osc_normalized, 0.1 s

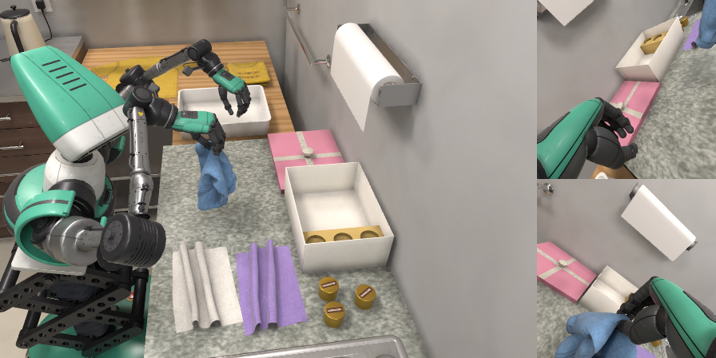R 478 -63 259, 36 0 -93, 93 0 36, 0, tips 15 36 125, 22 51 126, 4 50 126, -12 47 122, -28 49 109. L 548 251 169, 11 -8 -99, -81 57 -13, 16, tips 15 -31 125, 21 -62 126, 4 -62 126, -13 -63 122, -27 -65 110. Base. Camera 486 -964 890, 11 76 -64, 99 -14 0

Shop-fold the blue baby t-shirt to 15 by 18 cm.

[-0.045, 0.004, -0.047, 0.000, 0.000, 0.000, 1.00, 0.000, 0.000, 0.000, 0.000, 0.000, 0.000, 0.000, 0.000, 0.000, 0.000, 0.000, 0.000, 0.000, 0.000, 0.000, 0.000, 0.000, 0.000, 0.000, 0.000, 0.000, 0.67, 0.000, 0.000, 0.000, 0.000, 0.000, 0.000, 0.000, 0.000, 0.000, 0.000, 0.000, 0.000, 0.000, 0.000, 0.000, 0.000, 0.000, 0.000]
